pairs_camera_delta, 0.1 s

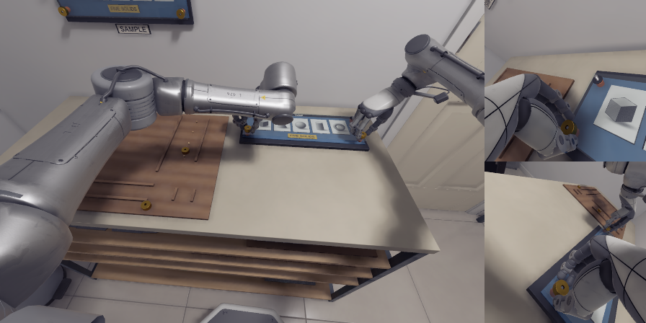R 406 -96 700, -1 65 76, -98 16 -14, 23, tips 16 32 134, 26 73 136, 7 71 135, -10 43 71. L 20 -119 723, 1 66 75, 78 47 -42, 21, tips 15 -31 134, 26 -68 135, 7 -68 136, -11 -44 71. Base. Camera 509, 0 -66 -75

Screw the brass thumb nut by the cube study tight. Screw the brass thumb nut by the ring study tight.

R: position x=+0 y=+1 z=-1 rotation rx=-0.6 ry=+9.2 rz=+9.5 grip=-3 thumb thumb_x=+0 thumb_y=+3 thumb_z=-1 index index_x=+0 index_y=-2 index_z=+0 middle middle_x=+0 middle_y=-2 middle_z=-1 ring ring_x=+0 ring_y=+0 ring_z=+0 | L: position x=+0 y=+0 z=-1 rotation rx=+0.0 ry=+8.8 rz=+10.3 grip=-16 thumb thumb_x=+0 thumb_y=-7 thumb_z=-2 index index_x=+0 index_y=+2 index_z=+0 middle middle_x=+0 middle_y=+3 middle_z=-2 ring ring_x=+0 ring_y=+0 ring_z=-1 | base forward=+0 left=+0 turn_left=+0.0
